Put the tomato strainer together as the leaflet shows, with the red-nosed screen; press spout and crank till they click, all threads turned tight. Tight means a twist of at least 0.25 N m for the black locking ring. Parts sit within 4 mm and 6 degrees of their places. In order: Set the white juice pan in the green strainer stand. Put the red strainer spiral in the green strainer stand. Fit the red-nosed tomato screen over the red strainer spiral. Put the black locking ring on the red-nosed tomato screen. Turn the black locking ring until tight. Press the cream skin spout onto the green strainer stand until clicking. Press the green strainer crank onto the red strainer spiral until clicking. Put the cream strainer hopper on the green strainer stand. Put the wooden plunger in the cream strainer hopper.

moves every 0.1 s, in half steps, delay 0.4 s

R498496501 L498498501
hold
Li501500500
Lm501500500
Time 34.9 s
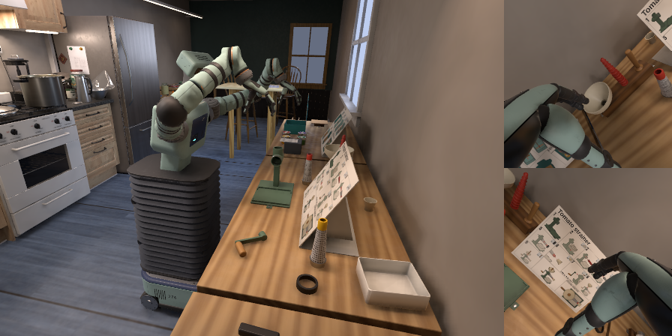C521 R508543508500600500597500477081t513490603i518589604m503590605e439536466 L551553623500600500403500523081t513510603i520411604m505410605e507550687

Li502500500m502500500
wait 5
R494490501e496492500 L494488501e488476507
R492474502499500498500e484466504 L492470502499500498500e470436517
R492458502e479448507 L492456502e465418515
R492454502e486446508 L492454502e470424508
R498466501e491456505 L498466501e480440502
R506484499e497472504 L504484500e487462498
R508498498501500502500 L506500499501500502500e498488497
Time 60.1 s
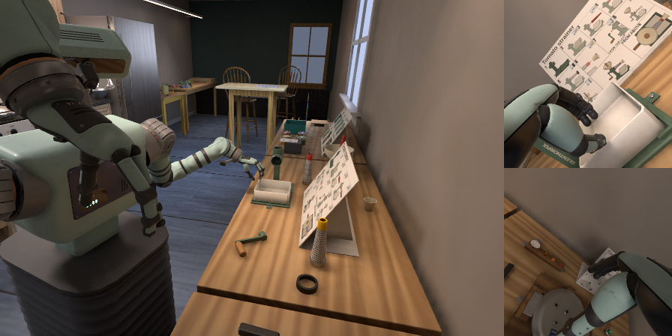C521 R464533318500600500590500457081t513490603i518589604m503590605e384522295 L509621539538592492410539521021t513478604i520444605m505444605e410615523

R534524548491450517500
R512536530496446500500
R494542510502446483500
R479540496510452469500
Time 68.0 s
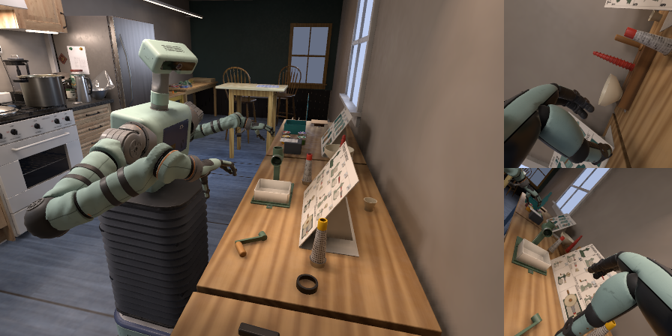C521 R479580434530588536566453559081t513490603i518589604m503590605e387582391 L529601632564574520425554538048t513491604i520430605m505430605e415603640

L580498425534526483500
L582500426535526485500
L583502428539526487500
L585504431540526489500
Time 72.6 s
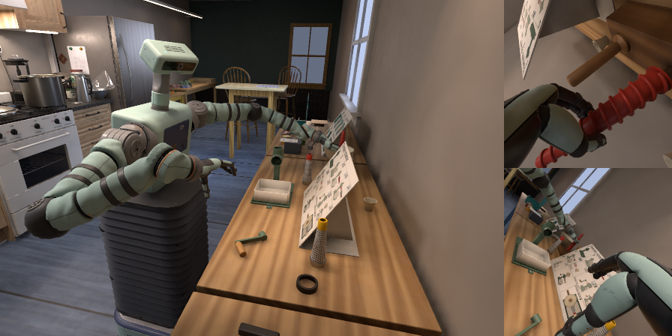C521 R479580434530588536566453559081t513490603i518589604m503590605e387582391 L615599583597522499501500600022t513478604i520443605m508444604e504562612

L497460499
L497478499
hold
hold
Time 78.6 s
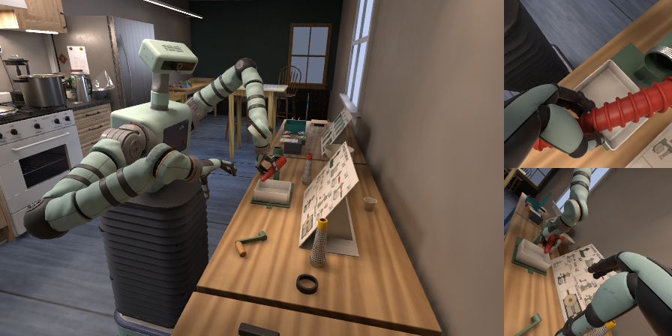C521 R478580433530588537566453559081t513490603i518589604m503590605e387582391 L524607522572569508568433472020t512476603i525444605m509443606e494509557

L499494503494486501500t506473484i495520492m502514493
L500496504494484501500t503490495i496516493m501503501
L500496504494484501500t503492497i497515494m500500503
L498496505494484501500t502492498i498513495m500499503
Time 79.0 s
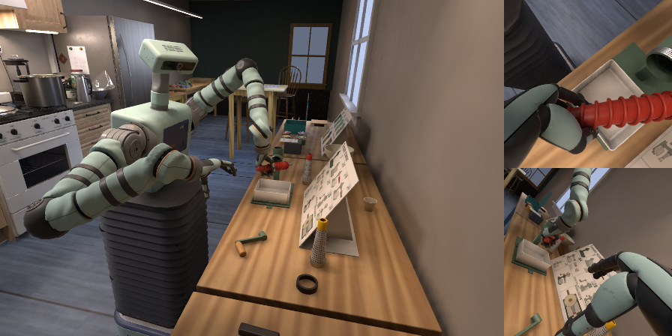C521 R478580434530588536566453559081t513490603i518589604m503590605e387582391 L525607522571570510570432476000t513456596i520453602m503459598e495510558

L499496507494482501500t502495499i498508498m500496504
L498496508494480501500t501500502i498503500m501493506
L497496511494482501500t501505503i498500500m501490506
L499496523497486502500t501508504i499499501m501488507e510508522
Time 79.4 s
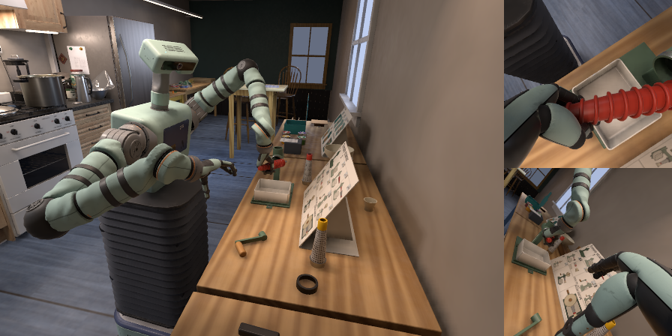C521 R479580433530588537566453559081t513490603i518589604m503590605e387582391 L525607522569571514572432487000t513454596i520457602m504466596e496510560

L504496539t501509504i499499501m501487507e514512538
L506498552t501510504i500498501e514514549
L514502566500494500500t501510504e515518558
L518504577t501511505m501486508e513518564
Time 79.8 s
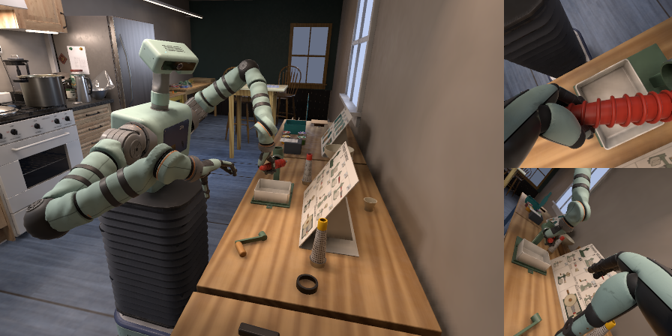C521 R479580433530588537566453559081t513490603i518589604m503590605e386582391 L526607523567573517574433498000t512457599i520456603m504466597e497511563

L520506585i500501500e510518563
L501500511498500501500t502508505i499503499m501487508e500500484 B500500500
hold
hold
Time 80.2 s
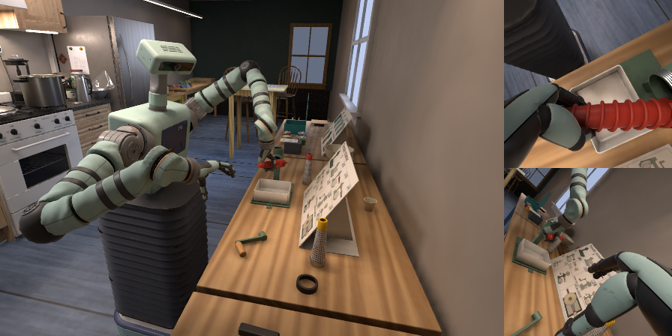C521 R477580432530588537566453559081t513490603i518589604m503590605e386582391 L526606527567572518573432498000t512459598i520452605m504466597e499513573

Lm501487507
hold
hold
L496498509
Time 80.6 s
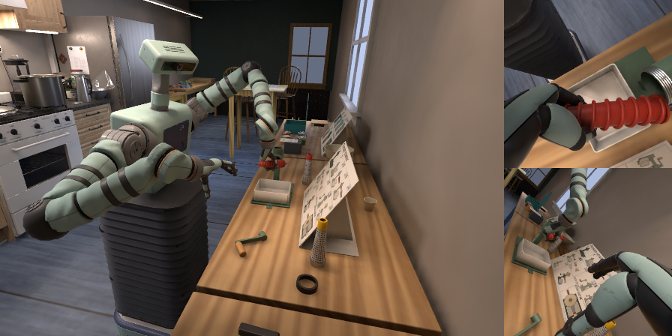C521 R479580434530588536566454559081t513490603i518589604m503590605e387581390 L528606529568572514573432497000t512460599i520450605m504466597e499513575

L495498507
L496498505t502509504m500486507
hold
L497498502
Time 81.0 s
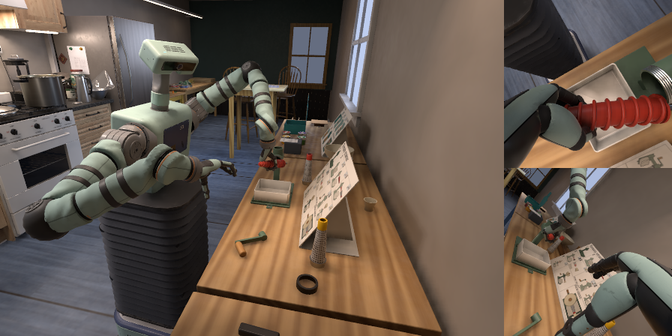C521 R478580433530588537566453559081t513490603i518589604m503590605e386582391 L528606529568572514573432497000t512460599i520450605m504466597e499513574

hold
L498496501t502498499m500495502
L499496498t502492497m500501499
L497498495m500502499
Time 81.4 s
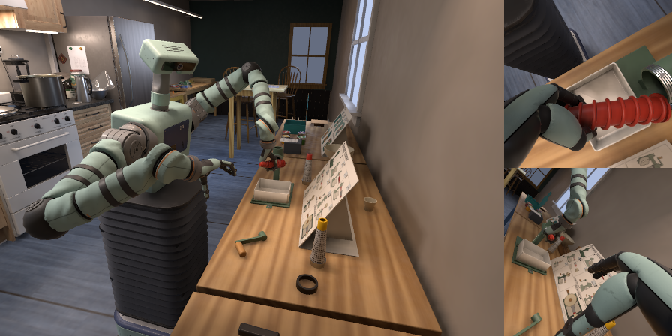C521 R478580433530588536566453559081t513490603i518589604m503590605e386582391 L528606528568572515573432497000t513463600i520451605m504463599e500513573

L495498491t501490497i500504499m500503499
L493498492t501488496i499506499m500504499
L496496497i499506498
Lt501494498i499505498m501501499
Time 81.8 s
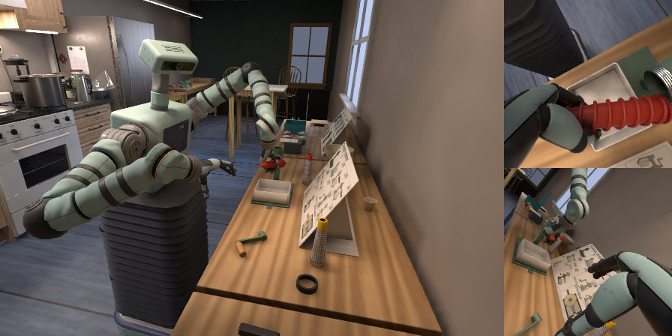C521 R478580433530588536566453559081t513490603i518589604m503590605e386582391 L528606528567572516574432498002t513467602i520451605m504454603e500513572

L497496504500498500500t501498500i499504499m501498501
Lt501500501i500501500m501497501
Lt501501501m500497501
Lt501502501m500497501
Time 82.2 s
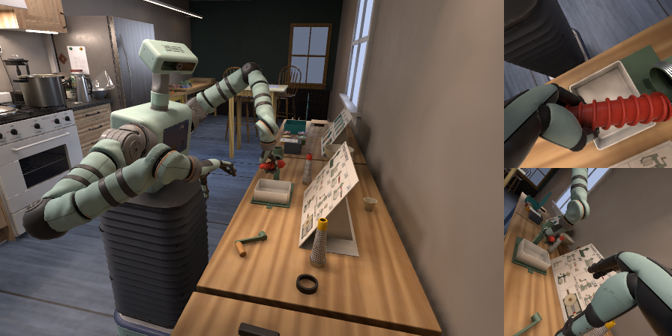C521 R478580433530588536566453559081t513490603i518589604m503590605e386582391 L528606526567572516574432498000t512464601i520451605m504457603e500514571

L494498506502498499500t501502501i500502500
L492500509502494499500t501502501m500498501
L489502513502492499500t501502501
L491502521502494499500
L499498535502496499500t502500500
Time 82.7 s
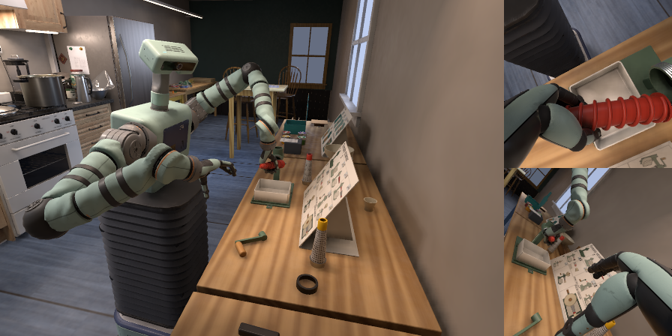C521 R478580433530588536566453559081t513490603i518589604m503590605e386582391 L528606526567572517574432499004t512468603i520450605m505454604e500514571

L505496545
L508498551m500499500e504508544
L512500553t504497500e508516551
L511500549i499505498e506514543
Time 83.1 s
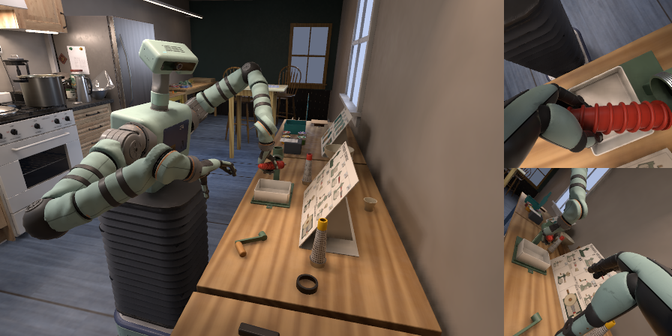C521 R478580433530588536566453559081t513490603i518589604m503590605e386582391 L526607528567572520573432501009t511472604i520449606m505452605e500513571

L509498541501498502500t507493499m500501500e503510533
L507498533t508490499i498509498m500504499e503512526
L507498528t511486498i498510498m500508497e503510521
L506498527t514480496i498511498m500512496
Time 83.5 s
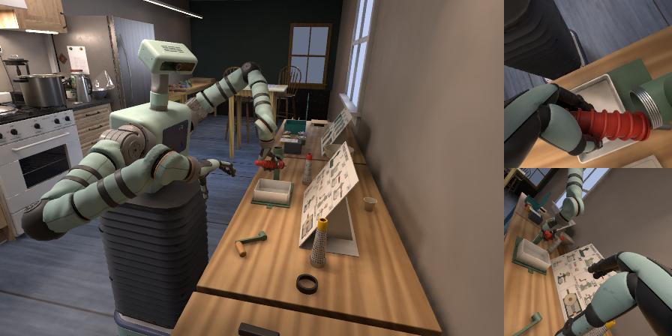C521 R478580433530588537566453559081t513490603i518589604m503590605e386582391 L527607537567571521573431501018t506478605i521444607m505450605e500514580

L505500525t511479495i498516496m500513495
R499496507 Lt512481496i498515496
Lt513483497i498514496m500512495
Lt513485498
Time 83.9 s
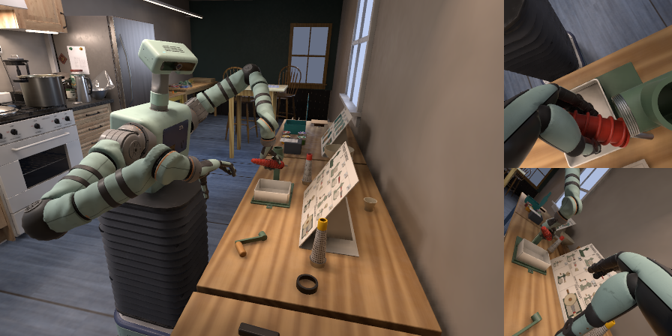C521 R478580433530588537566453559081t513490603i518589604m503590605e386582391 L529607543566572520573432501024t502480604i521442607m505444607e500516587

Lt514485498i498512497
L505502518502498499500t510489499i499509498m500509497
Lt503497500i499502499m500503499
Lt501501500i500499500m501500500
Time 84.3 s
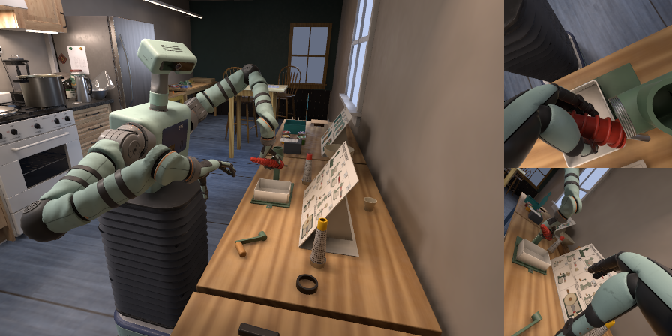C521 R478580432530588537566453559081t513490603i518589604m503590605e386582391 L529607543566572520573432501022t499478604i521443607m505444608e500516589

Lt502501500i499497500m500499499
Lt503501500i500497500m500500499
Lt503501500i500496500m500500499
Lt507504501i500494499m500497499
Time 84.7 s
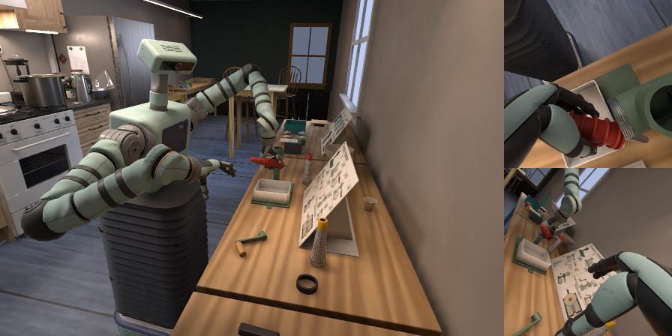C521 R478580433530588537566453559081t513490603i518589604m503590605e386582391 L529607544567572520573432501023t497479603i522444607m504442608e500516589

Lt513508502i499491499m501493498
Lt515510501i499491499m501491497
Lt516508500i499495499m501495496
Lt510502500m501498498
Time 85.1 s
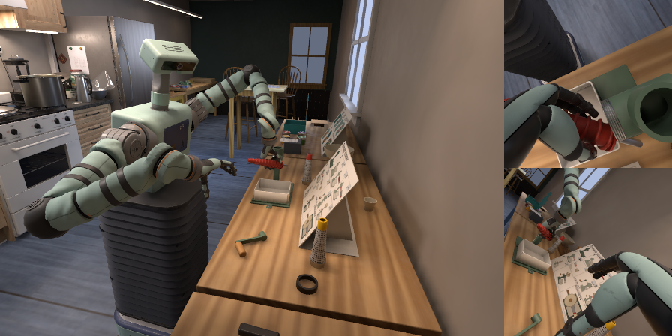C521 R478580433530588536566453559081t513490603i518589604m503590605e386582391 L530607546566572521573432501030t496482603i521441607m504439608e500516589

Lt502498500m500502500
L497496499t497497500
L491490496t497497500
L483482491
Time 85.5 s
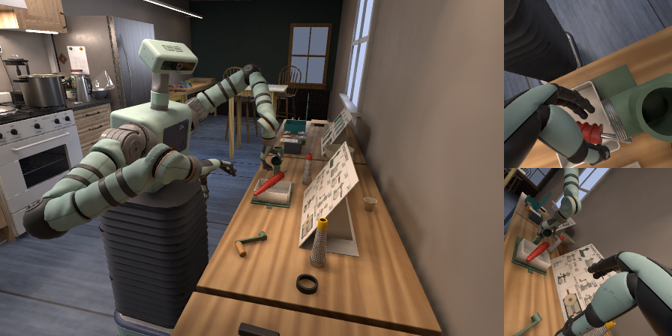C521 R478580433530588536566453559081t513490603i518589604m503590605e386582391 L530607546566572521573432501049t512492604i520432605m505430605e500516589

L472470486498502501500i500501500
L462460485
L461460488
L468466493
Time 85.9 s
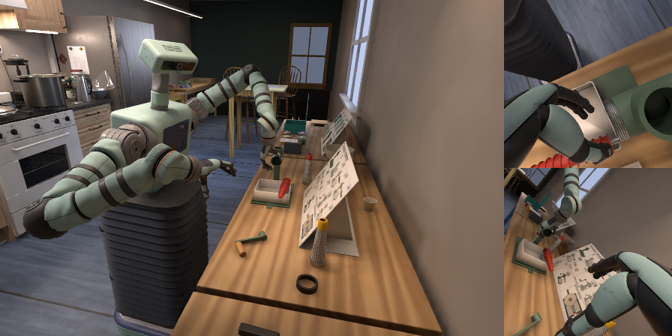C521 R478580433530588536566453559081t513490603i518589604m503590605e386582391 L529607545566572521573432501046t513490604i520432605m505432605e500516588

L482478496
L494492501
hold
hold
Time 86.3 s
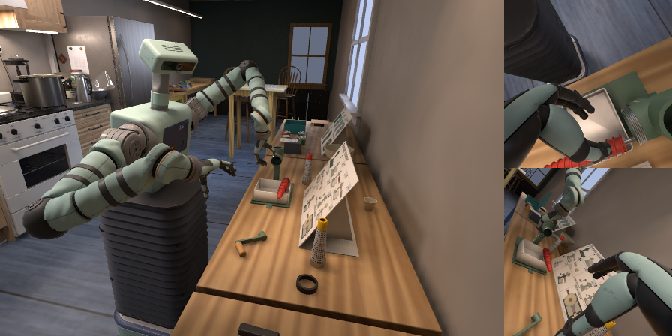C521 R478580433530588536566453559081t513490603i518589604m503590605e386582391 L522599542566572520573432501045t513489604i520433605m505432605e497511589

hold
hold
L498498501
L498498501
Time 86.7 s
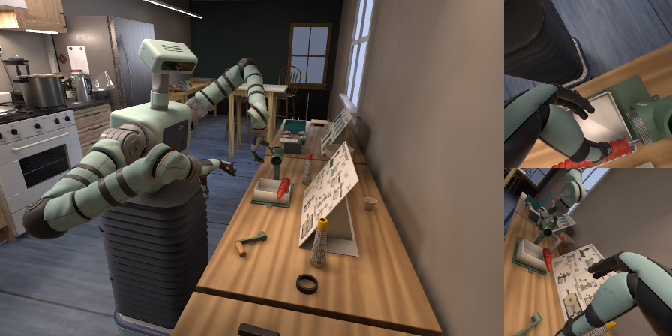C521 R478580433530588536566453559081t513490603i518589604m503590605e386582391 L519597541566572520574432501045t513489604i520433605m505432605e496510589

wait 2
R497494504 L497494502499500498500
R496482505e500486500 L497482502e504502511
R495464503499500498500e498468501 L497466504e509502520
R497452502e498454501 L497454504e508496523
R497450504e500450500 L497452504e506494519
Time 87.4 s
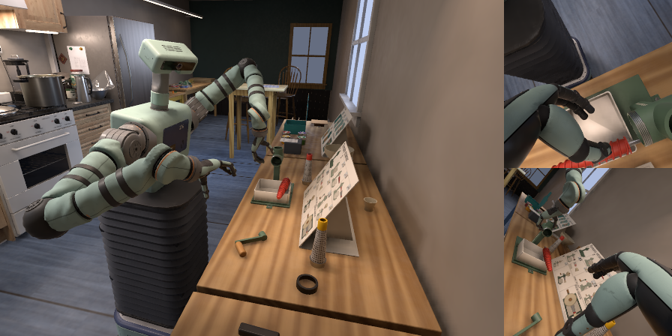C521 R478580433530588536566453559081t513490603i518589604m503590605e386582391 L519597541566572520574432501045t513489604i520433605m505432605e496510588

R499456503e503454501 L499458503e507498517
R501468502e501464502 L501470502e511504512
R503486501501500502500e500478504 Le513514511
Re501494502 L501498502
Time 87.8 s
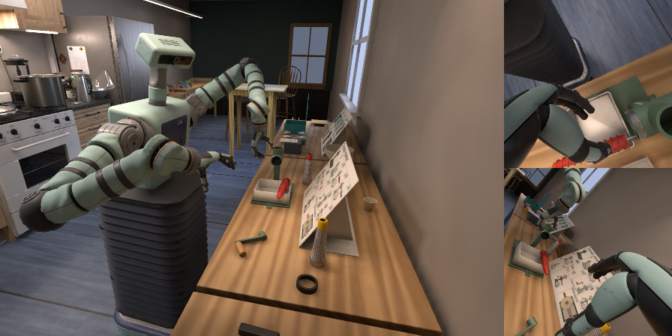C521 R478575433531588536565453559081t513490603i518589604m503590605e386576391 L519591541567572520573432501045t513489604i520433605m505432605e496509593

hold
hold
hold
L490480499
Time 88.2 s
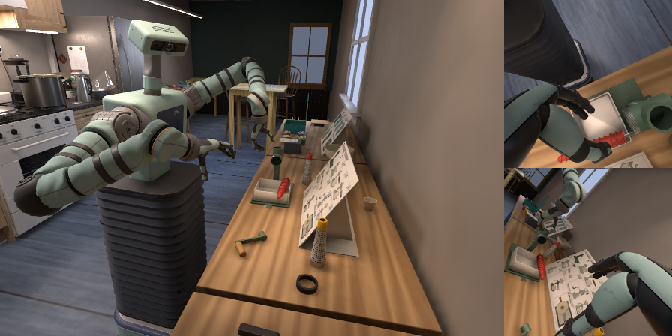C521 R478567433531588536565453559081t513490603i518589604m503590605e385568391 L519583541567572520573432501045t513489604i520433605m505432605e498510596

L486468492498500505500
L489480472498504522500
L494502453498510538500
L512534447498514545500
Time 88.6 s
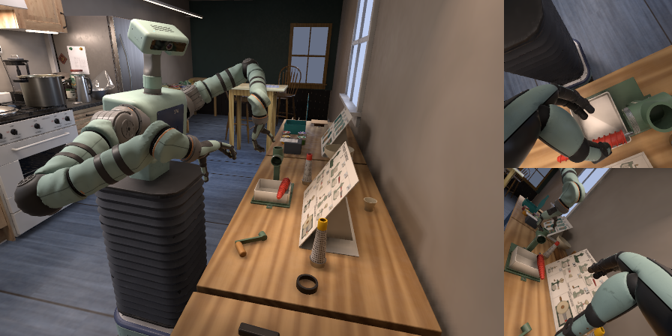C521 R478567433530588537566453559081t513490603i518589604m503590605e385568391 L519584541567572520573432501045t513489604i520433605m505432605e499511596

L527562450495520544500
L538576458488526536500
L543580466483530528500
R496496505 L543582478482530517500
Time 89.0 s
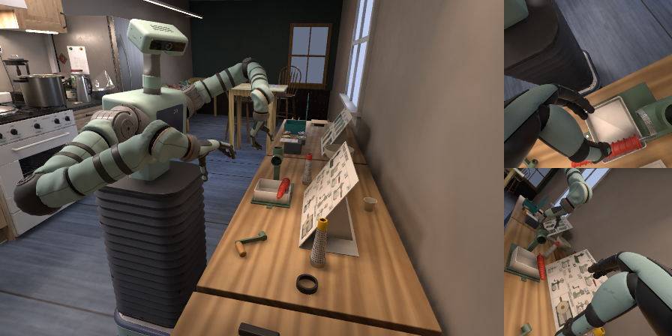C521 R478567433530588537566453559081t513490603i518589604m503590605e385568391 L517581534555582517583444498045t513489604i520433605m505432605e500511591

L541578486483526510500
L530562492487518505500
L517542497
L507520501
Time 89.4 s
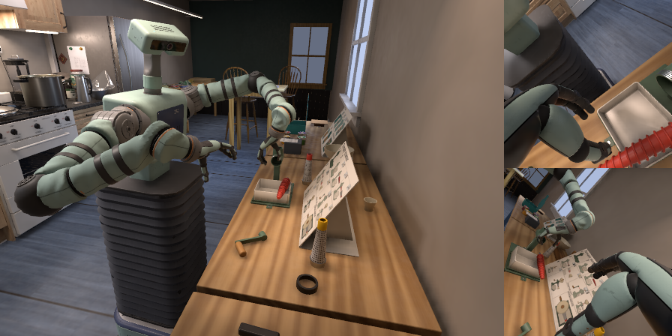C521 R478567433530588537566453559081t513490603i518589604m503590605e385568391 L524598523530595503594471484045t513489604i520433605m505432605e507525578

hold
hold
hold
L503508501499500503500
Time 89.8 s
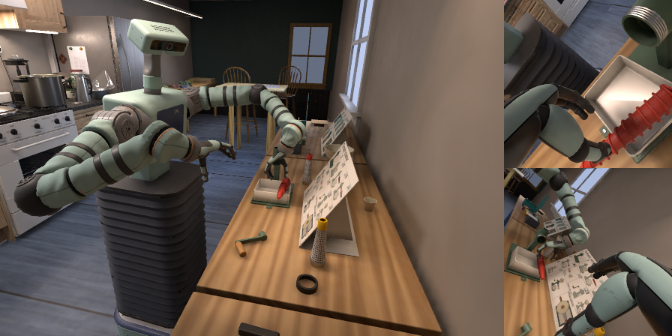C521 R478567433530588537566453559081t513490603i518589604m503590605e385568391 L531611520523597491593475474045t513489604i520433605m505432605e509536573

L508520498500502509500
L512530493502502512500
L513536490503502514500
L509532492501502511500
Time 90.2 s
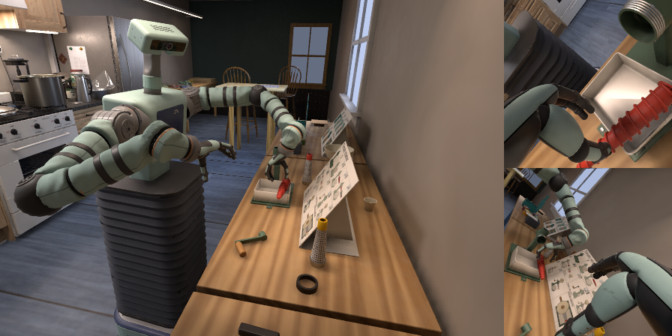C521 R478567433530588537566453559081t513490603i518589604m503590605e385568391 L531613520524597491593474474045t513489604i520433605m505432605e509537573

L505524497
L501518502
L499512503
L499506503
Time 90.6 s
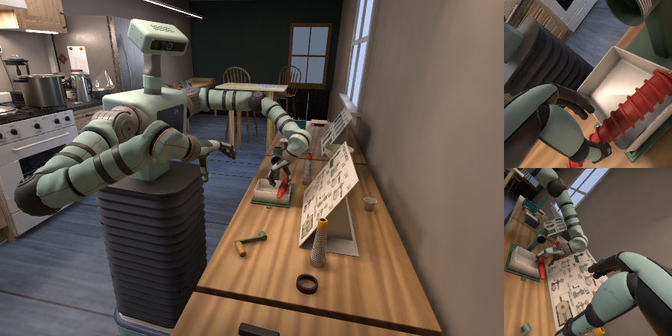C521 R478567433530588537566453559081t513490603i518589604m503590605e385568391 L534620518515599493595484473045t513489604i520433605m505432605e508544565

hold
hold
hold
Lt500494500i500505500m500505500
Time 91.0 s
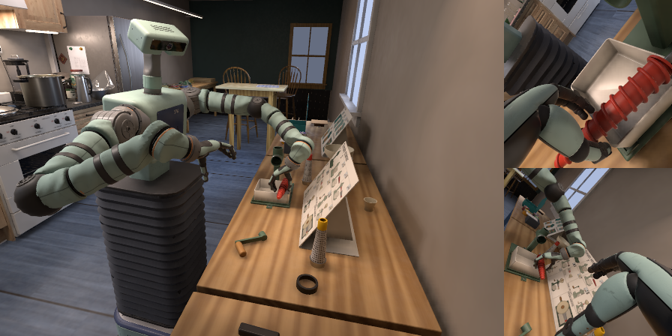C521 R478567433530588537566453559081t513490603i518589604m503590605e385568391 L535625517513599492595485472045t513489604i520433605m505432605e508549561

Lt500489500i500511500m500511500
Lt500489500i500512500m500512500
Lt500490500i500511500m500511500
Lt500491500i500499500m500504500
Lt500501500i500501500m500499500
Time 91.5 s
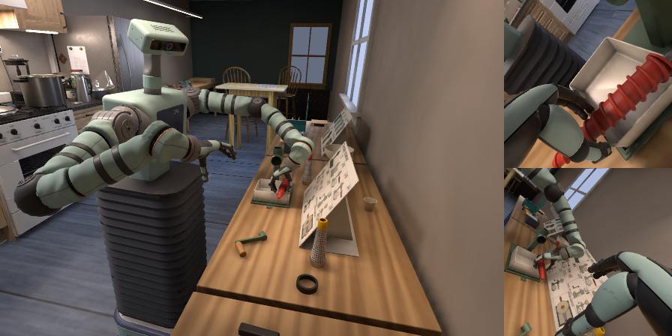C521 R478567433530588537566453559081t513490603i518589604m503590605e385568391 L535625517513599492595485472043t513488604i520434605m505433605e508549561

Lt501485495i499509497m500507497
Lt503471487i498518494m499515493
Lt505460479i497523491m499521490
Lt505462479
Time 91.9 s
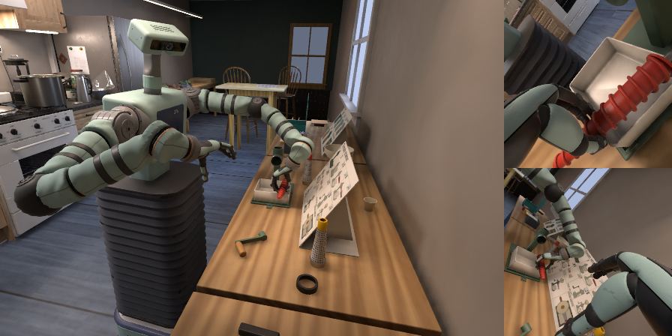C521 R478567433530588537566453559081t513490603i518589604m503590605e385568391 L535625517513599492595485472023t513479605i520442606m505444606e508549561

L497492502t505461479i495524491m498521490
L497486502501500502500i494523491
L498476501t504461478
L497462499
L496458497
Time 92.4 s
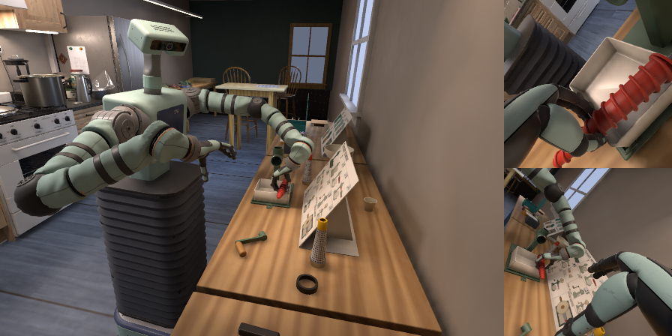C521 R478567433530588537566453559081t513490603i518589604m503590605e385568391 L535625517513599492595485472020t514477604i523445605m509445604e508549561

L495462498
L496470500
hold
hold
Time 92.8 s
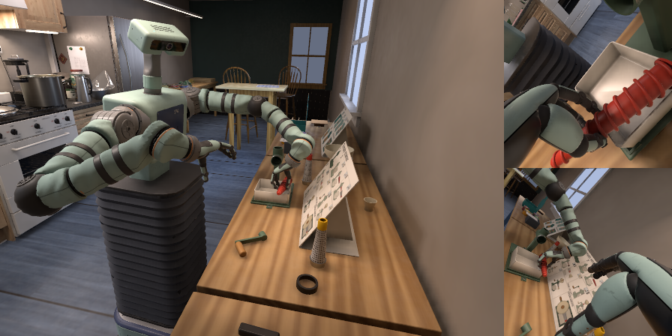C521 R478567433530588537566453559081t513490603i518589604m503590605e385568391 L535621517513599493595486472020t513479604i526448605m500447604e508546562

hold
L495476498502502495500t506459479i491521490m504517491
L490456494507504487500
L476446477512506473500
